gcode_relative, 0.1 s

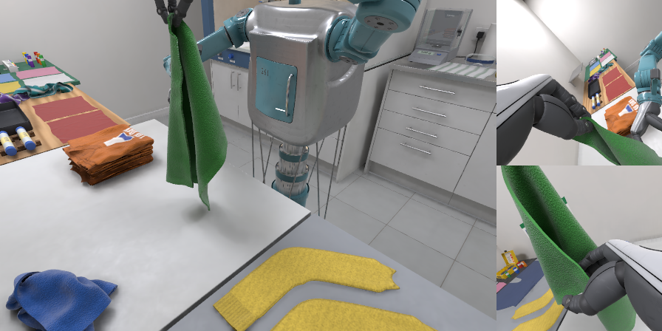R 474 108 1096, -22 90 -37, 97 23 0, 35, tips 15 22 124, 21 72 125, 4 71 125. L 529 124 1311, 11 -36 -93, -28 88 -38, 0, tips 16 -36 125, 22 -50 126, 4 -48 125. Base. Camera 795 713 1364, -51 -67 -54, -79 61 0

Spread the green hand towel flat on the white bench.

T1 G91 G1 X0.8 Y0.0 Z-0.1 A0.0 B0.0 C0.0 S25.2
